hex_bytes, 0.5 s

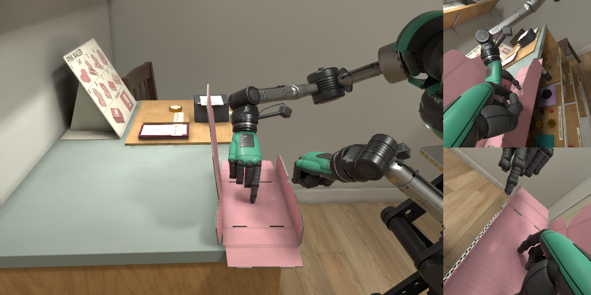R 74 480 953, 0 100 -1, 2 -1 -100, 50, tips 14 2 124, 14 91 125, 6 43 72, -10 40 65, -22 39 59. L 189 429 832, -19 94 29, 46 35 -81, 0, tips 32 -78 95, 18 -97 125, 5 -40 64, -10 -38 59, -22 -37 55. Base. Camera 1347, 0 36 93, 100 -1 0

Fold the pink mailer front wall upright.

80080080080080080082B8008008008008008008008008008008008008008008003C0B225D57648AFA22FFF80080080086F78B7D8800800800800800800800800800800800800
